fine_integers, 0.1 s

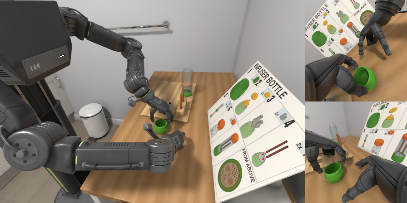R 551 -26 36, -43 57 -70, 80 60 0, 81, tips 13 -8 104, 20 86 105, 5 86 105, -8 34 55, -18 33 50. L 511 49 49, 0 0 -100, -100 2 0, 58, tips 13 -3 105, 20 -73 106, 5 -74 105, -9 -36 47, -18 -35 43. Base. Camera 621 -419 471, -24 80 -55, 97 23 -8
55051,-2637,3608,-10670,-21345,-4479,8060,1273,-765,10415,1963,8606,10536,537,8630,10525,-831,3397,5523,-1798,3295,5011,51137,4902,4946,-21986,22419,-17,5834,1273,-296,10457,1980,-7345,10552,546,-7434,10533,-879,-3579,4687,-1834,-3504,4254,0,0,0

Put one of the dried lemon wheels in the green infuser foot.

55013,-2664,3619,-10681,-21354,-4467,8060,1285,-770,10427,1961,8626,10538,539,8593,10526,-853,3399,5570,-1779,3295,4997,51260,8497,9797,-23047,21333,-16,7027,1277,294,10454,1979,-8070,10544,545,-8043,10537,-878,-3427,5155,-1785,-3343,4675,-2,-1,-1
